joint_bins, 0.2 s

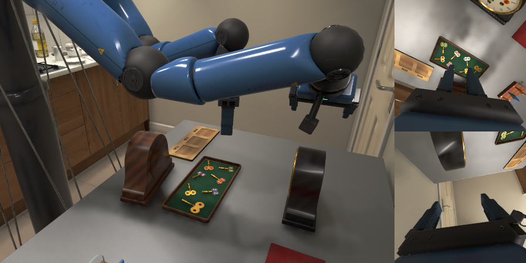R joints 17 44 63 51 -98 -74, 707 -224 271, 26 72 -64, -94 35 1, 94. L joints -40 39 72 0 -110 -142, 512 -151 183, 0 -1 -100, -4 -100 1, 30. Torso joints 778. Base. Camera 471 -820 493, -5 90 -44, 100 5 0

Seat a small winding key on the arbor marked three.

128 127 127 128 129 127 255 128 128 127 128 130 128 82 114 128 128 128
